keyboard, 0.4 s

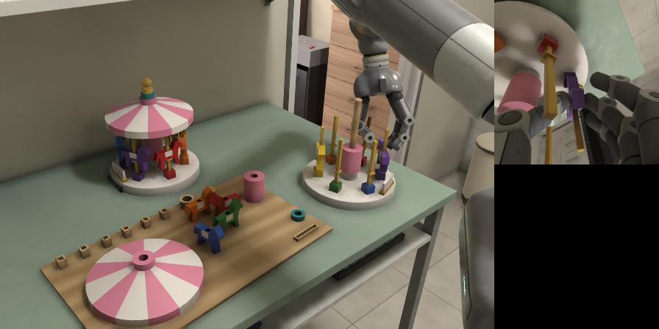R 333 519 1022, 15 94 -31, 99 -16 -1, 13, tips 0 -20 176, 30 25 178, 0 17 180, -30 25 178. Base. Camera 635, 0 50 87, 100 -1 0

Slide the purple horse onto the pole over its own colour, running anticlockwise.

> r6 z14 thumb 0 -8 0 index 0 3 0 middle 0 10 -1 ring 0 5 0
